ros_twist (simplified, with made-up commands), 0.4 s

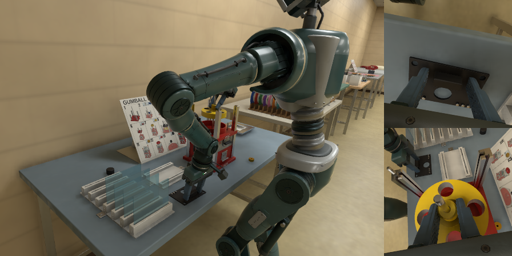R 364 -4 985, 1 67 -74, 100 -1 1, 25. L 229 291 739, 21 -1 -98, 6 100 0, 58. Base. Camera -232 909 1255, 58 -74 -33, -77 -63 6

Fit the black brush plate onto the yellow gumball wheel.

right_twist: {linear: {x: 0.001, y: 0.002, z: -0.095}, angular: {x: 0.00, y: 0.00, z: 0.00}}
right_gripper: {position: 0.000}
left_twist: {linear: {x: 0.000, y: 0.000, z: 0.000}, angular: {x: 0.00, y: 0.00, z: 0.00}}
left_gripper: {position: 0.058}
cmd_vel: {linear: {x: 0.000, y: 0.000}, angular: {z: 0.000}}
